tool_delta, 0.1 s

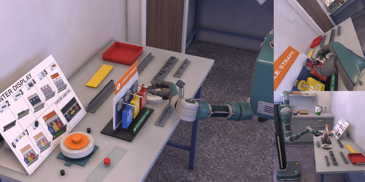R 67 963 1482, -88 18 44, 45 0 89, 26, tips 15 26 125, 24 67 126, 6 68 126, -10 41 66, -22 39 59. Base. Camera 1893, 0 55 84, 100 0 0

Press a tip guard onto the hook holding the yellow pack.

R503501484500499498504t500498500i500502500m500502500r500500500l500500499 B500500500
